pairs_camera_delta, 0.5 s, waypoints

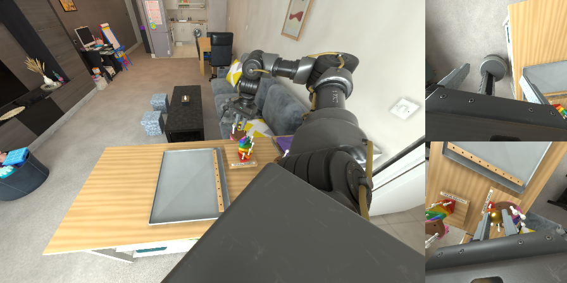R 138 -81 721, -9 76 65, -68 -52 52, 26. L -495 238 224, 0 71 71, 32 -67 67, 110. Base. Head -45 45. Camera 756, 0 -71 -71

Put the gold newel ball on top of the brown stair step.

R: position x=+46 y=-10 z=+64 rotation rx=+0.1 ry=+3.4 rz=+2.6 grip=-15 | L: position x=-1 y=+0 z=+1 rotation rx=-0.1 ry=+0.0 rz=+0.0 | base forward=+0 left=+0 turn_left=+0.0
